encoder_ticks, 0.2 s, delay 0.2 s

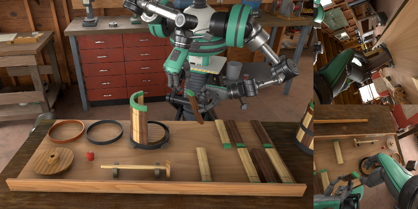R joints 123 2 -108 74 105 -81 91, 495 99 1047, -34 17 -93, 86 -34 -38, 33, tips 15 23 125, 24 70 126, 6 71 126, -10 40 66, -22 39 60. L joints -5 51 -3 122 108 -50 -139, 437 145 921, 79 -47 -39, 51 86 0, 29, tips 15 -25 124, 24 -69 125, 6 -69 125, -10 -43 56, -22 -42 51. Torso joints 255. Base. Camera 1251 368 1440, -76 -39 -52, -45 90 -1
3442,2066,822,2889,3240,1131,3080,33,15,23,125,24,70,126,6,71,126,-10,40,66,-22,39,60,1996,2624,2018,3433,3278,1474,467,29,15,-25,124,24,-69,125,6,-69,125,-10,-43,56,-22,-42,51,255,0,0,2048

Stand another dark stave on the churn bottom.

3387,2021,868,2802,3237,1063,3137,33,16,23,124,23,71,126,6,71,125,-10,40,66,-21,39,60,1999,2623,2016,3431,3279,1474,468,14,17,-47,118,23,-57,122,6,-58,121,-10,-44,55,-21,-41,52,255,0,0,2048
